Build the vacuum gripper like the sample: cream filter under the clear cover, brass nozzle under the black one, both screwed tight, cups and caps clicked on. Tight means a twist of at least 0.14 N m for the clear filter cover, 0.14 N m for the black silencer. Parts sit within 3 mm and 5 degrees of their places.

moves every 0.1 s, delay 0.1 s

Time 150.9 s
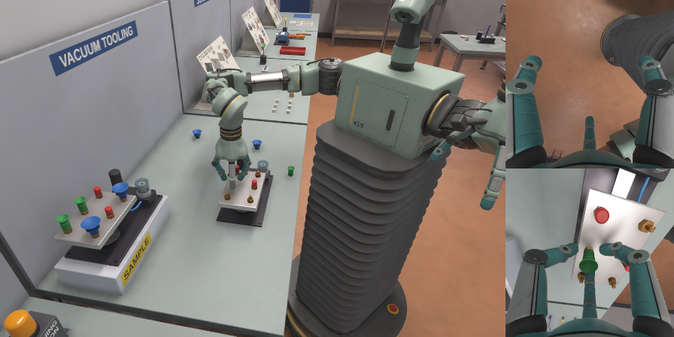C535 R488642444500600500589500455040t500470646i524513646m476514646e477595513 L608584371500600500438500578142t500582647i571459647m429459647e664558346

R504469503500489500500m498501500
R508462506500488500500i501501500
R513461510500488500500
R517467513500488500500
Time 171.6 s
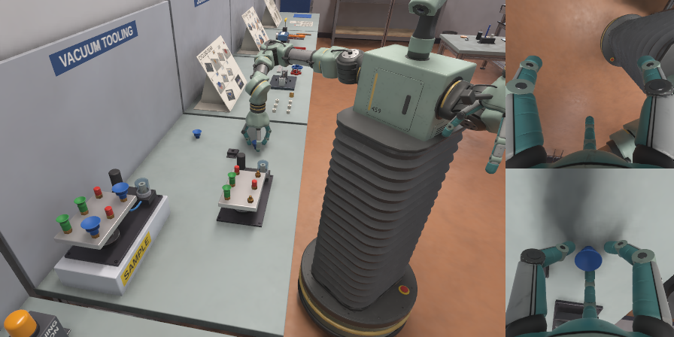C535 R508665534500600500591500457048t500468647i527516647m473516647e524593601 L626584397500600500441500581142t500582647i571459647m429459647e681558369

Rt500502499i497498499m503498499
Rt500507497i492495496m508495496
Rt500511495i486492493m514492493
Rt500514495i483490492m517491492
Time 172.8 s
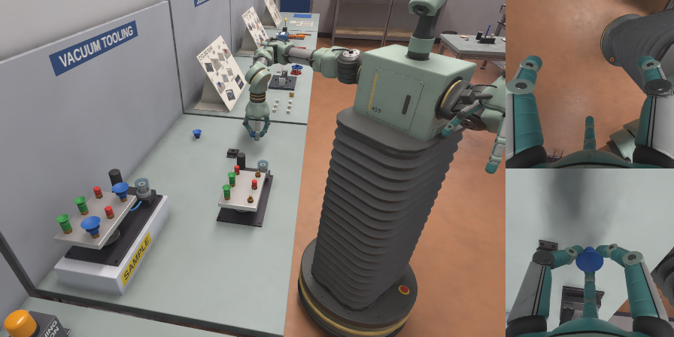C535 R507649531500600500588500453023t500480646i517510646m484510646e521590598 L626584397500600500441500581142t500582647i571459647m429459647e681558369

R498467439500505500500
R497477432500505500500
R497483430500504500500e464497428
R497486429500504500500
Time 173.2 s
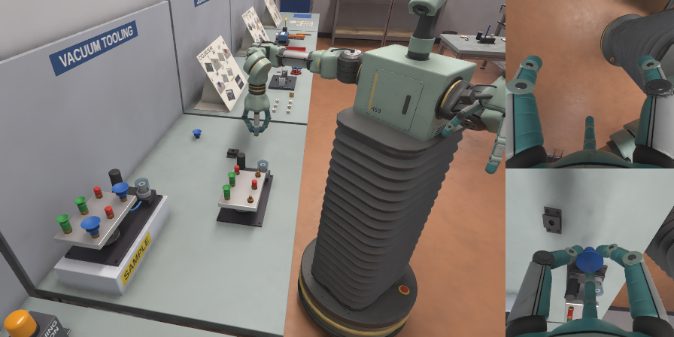C535 R506639514500600500586500448023t500480646i517510646m484510646e511590583 L626584396500600500441500581142t500582647i571459647m429459647e681558369

R498487429500505500500
R498487429500505500500
R497487428500505500500
R497487428500504500500
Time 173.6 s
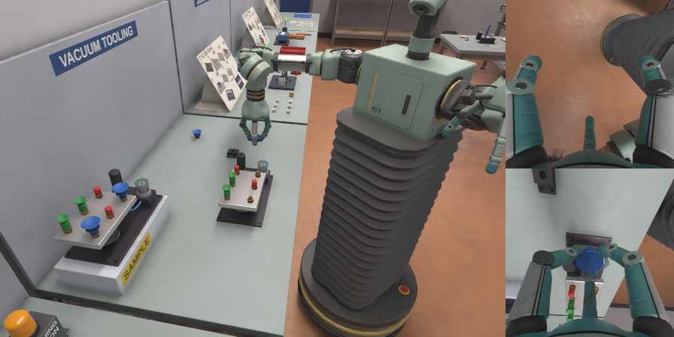C535 R505635490500600500583500444023t500480646i517510646m484510646e502588559 L626584396500600500441500581142t500582647i571459647m429459647e681558369

R497487429499504501500
R497487429499505501500
R497487430499505501500
R497487431499505500500i484491491
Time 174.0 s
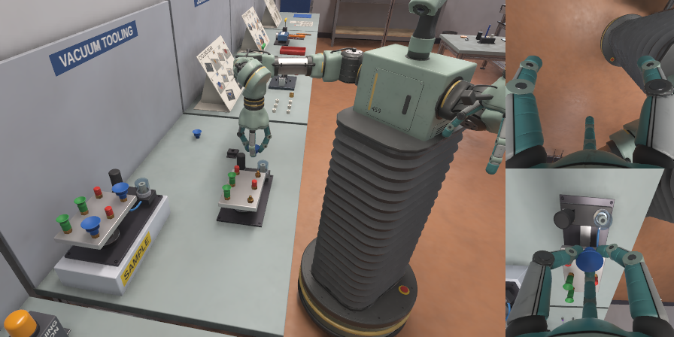C535 R503630463500600500579500439023t500480646i517510646m484510646e501584529 L626584396500600500441500581142t500582647i571459647m429459647e681558369

R497488434499504500500m514491492
R497489440499504501500
R498492449499505501500
R498496458499505501500
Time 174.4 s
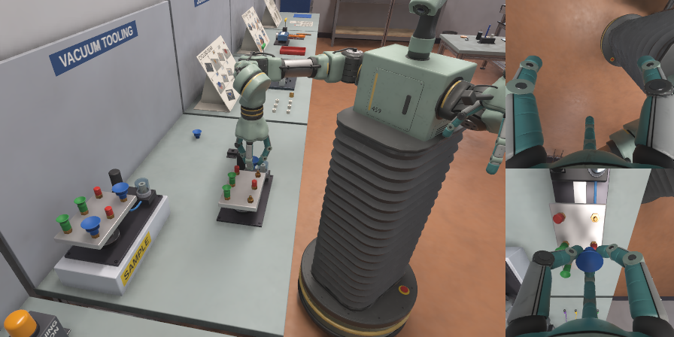C535 R502627443501600500576500435023t500480646i517510646m483509646e504581512 L626584396500600500441500581142t500582647i571459647m429459647e682558369

R498499466499505501500
R499503474500504500500
R499505480500504500500
R499508486
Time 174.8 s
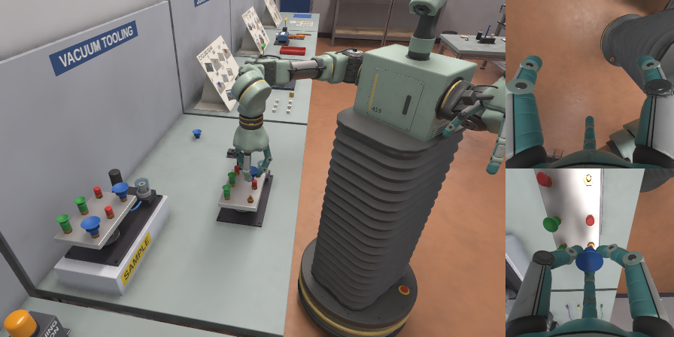C535 R501627429500600500572500431023t500480646i517510646m483509646e510580497 L626584396500600500441500581142t500582647i571459647m429459647e681558369

R500511491499502501500
R500510496499502501500
hold
hold
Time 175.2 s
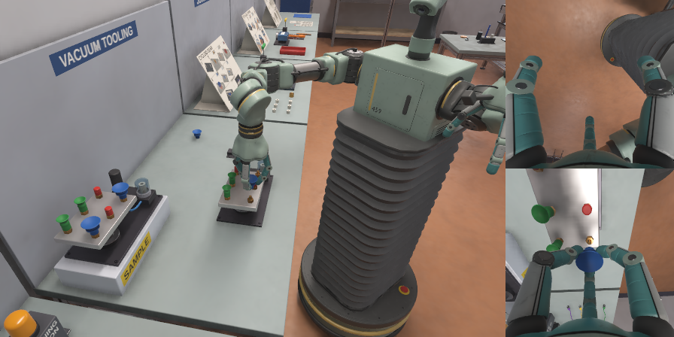C535 R501631425500600500570500429023t500480646i517510646m483509646e512582495 L626584396500600500441500581142t500582647i571459647m429459647e681558369

hold
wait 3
R500499503t500513494i485490492m514492493
hold
hold
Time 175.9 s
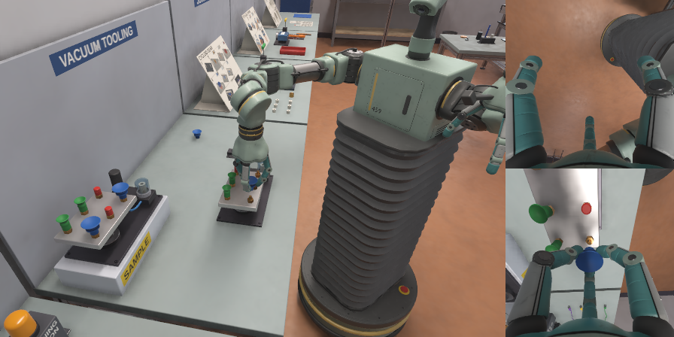C535 R501631425500600500570500429023t500480646i517510646m483509646e512582495 L626584396500600500441500581142t500582647i571459647m429459647e681558369

hold
hold
R501504502
R501509502
R501515502500505499500
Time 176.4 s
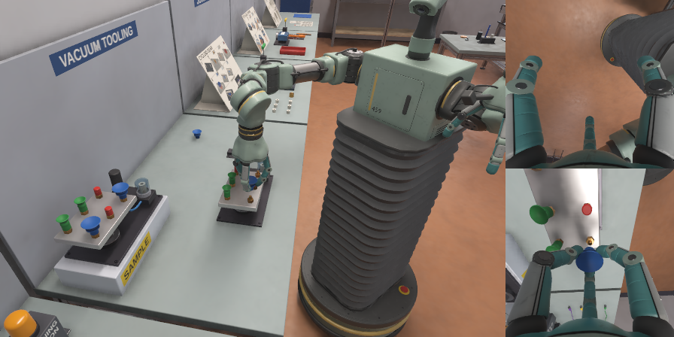C535 R501632426500600500570500429023t500480646i517510646m484509646e511583495 L626584396500600500441500581142t500582647i571459647m429459647e681558369

R501516502500509499500
R501513502500513500500
R501508502500514500500
R500505502500515500500
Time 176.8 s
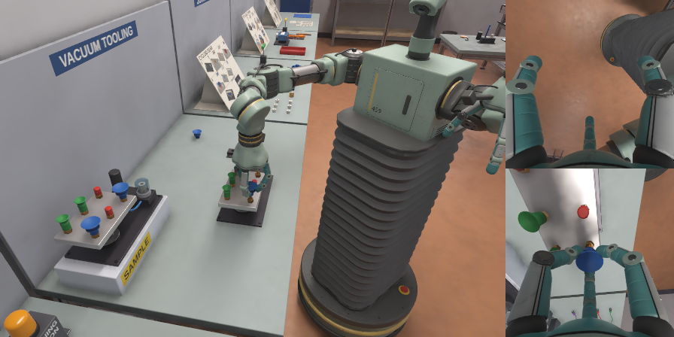C535 R501637426500600500563500422023t500480646i517510646m484509646e511587495 L626584396500600500441500581142t500582647i571459647m429459647e681558369

R501503502500515500500
R501504502500515500500
R501504502500515500500
R500503502
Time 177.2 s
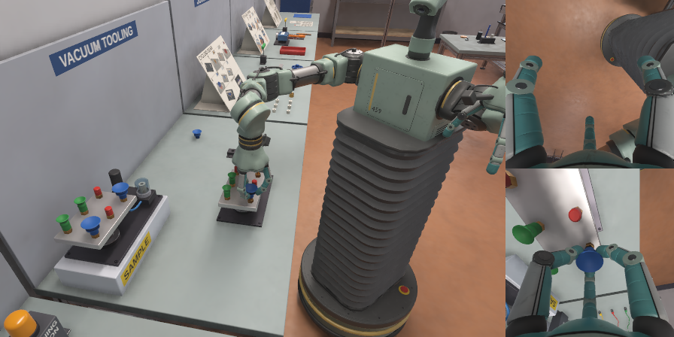C535 R501638426500600500550500413023t500480646i517510646m484510646e511588495 L626584396500600500441500581142t500582647i571459647m429459647e681558369

R500501502500506500500
hold
hold
hold
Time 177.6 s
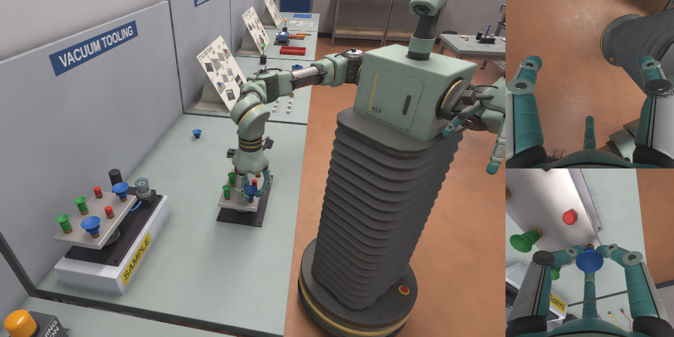C535 R501639426500600500542500409023t500480646i517510646m484510646e511589495 L626584396500600500441500581142t500582647i571459647m429459647e681558369

R501501502t500515493i481488489m517490491
R501503502t500523488i472483481m526485483
R501505502t500524486i471483479m528484481
R500505502t500524486i471482479
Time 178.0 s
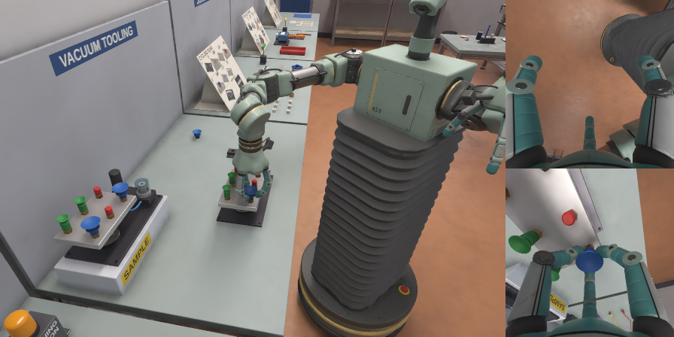C535 R501640426500600500541500409022t500481646i516510646m484509646e511590495 L626584396500600500441500581142t500582647i571459647m429459647e681558369

R500507502
R500509501
hold
R501508502
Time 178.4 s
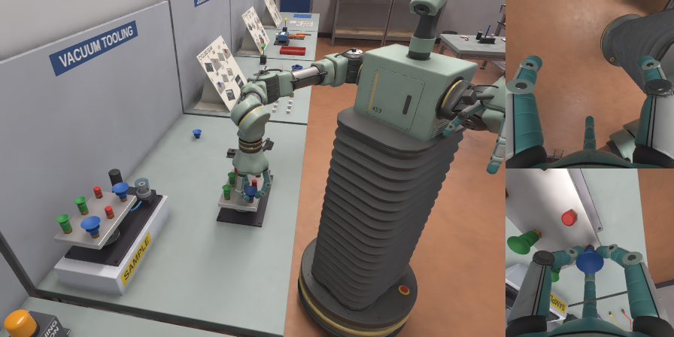C535 R501640426500600500541500409022t500481645i516510645m484509645e511590495 L626584396500600500441500581142t500582647i571459647m429459647e681558369

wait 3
R501503502
R501499502
R501497502
R501496502
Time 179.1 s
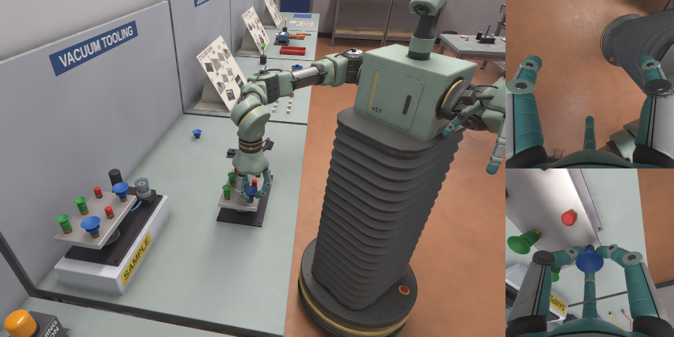C535 R501640426500600500541500409022t500481645i516510646m484509645e511590495 L626584396500600500441500581142t500582647i571459647m429459647e681558369

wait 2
R501498502t500518491i478485486m522488487
R501499502t500506497i492495496m508496496
Rt500499500i501500500m499500500
Rt500498500i502501500m499501500
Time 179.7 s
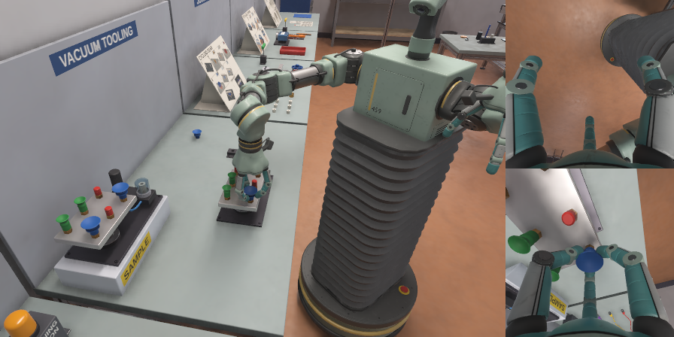C535 R501640426500600500541500409024t500480646i517510646m483510646e511590495 L626584396500600500441500581142t500582647i571459647m429459647e682558369

Rt500497500i502501500m498501500
Rt500497500i503502500m497502500
Rt500488500i511506500m488507500
Rt500486500i514507500m486508500
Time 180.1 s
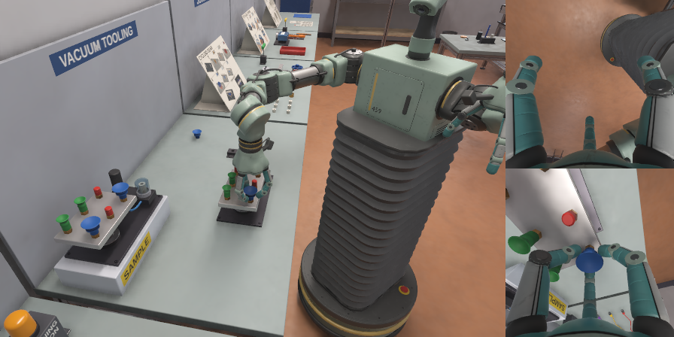C535 R501640426500600500541500409036t500474646i522513646m478513646e511590495 L626584396500600500441500581142t500582647i571459647m429459647e681558369

Rt500488500
R500497501
R500489501t500498501
R500478503
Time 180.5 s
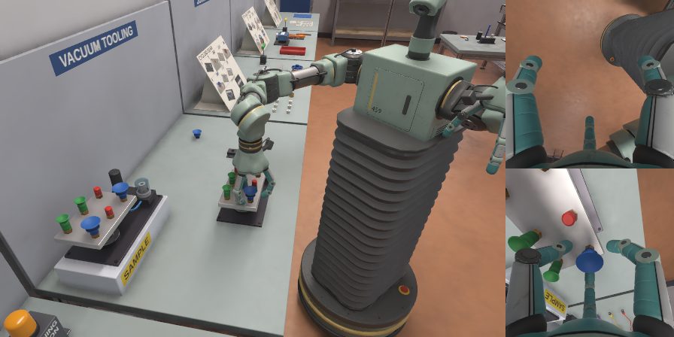C535 R501640426500600500542500409060t500462646i532519646m467519646e511590495 L626584396500600500441500581142t500582647i571459647m429459647e681558369

R497463510
R493455519
R486462536
R479477551e481491543
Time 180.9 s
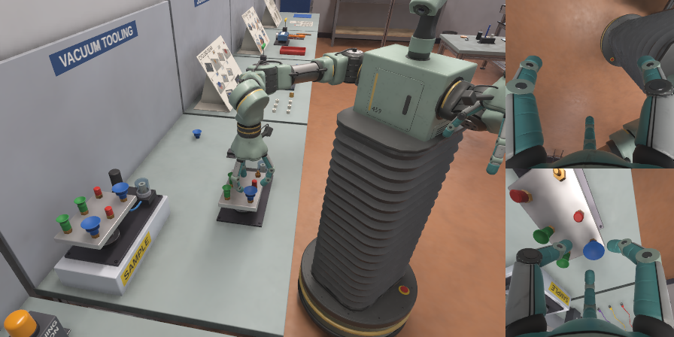C535 R500629429500600500542500409060t500462647i533519646m467519646e510583497 L626584396500600500441500581142t500582647i571459647m429459647e681558369

R474494561e479504553
R472504565
R472511565
R473512565
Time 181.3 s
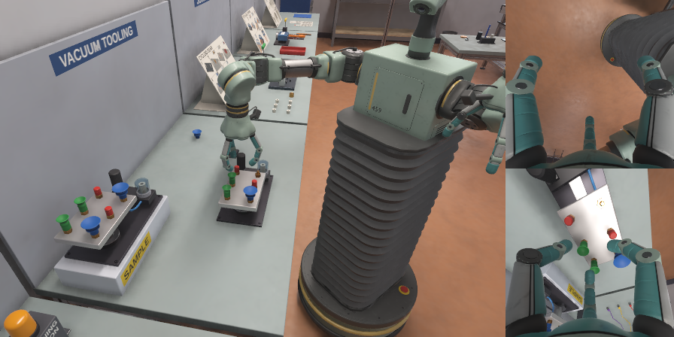C535 R490627451500600500541500409060t500462647i533519646m467519646e502583519 L626584396500600500441500581142t500582647i571459647m429459647e682558369

R473512565
R473512565
R473513566
R473513566
